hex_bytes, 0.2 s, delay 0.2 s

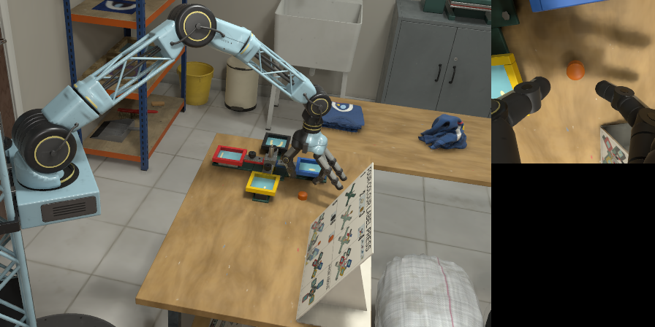R 268 1031 1641, -1 100 0, 94 0 -35, 56, tips 0 -41 176, 30 125 157, 0 39 178, -30 125 157. Base. Camera 1117, 4 52 85, 100 -7 0

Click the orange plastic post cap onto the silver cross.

801802822800800800A08800800800800800800800800800800800800800800800
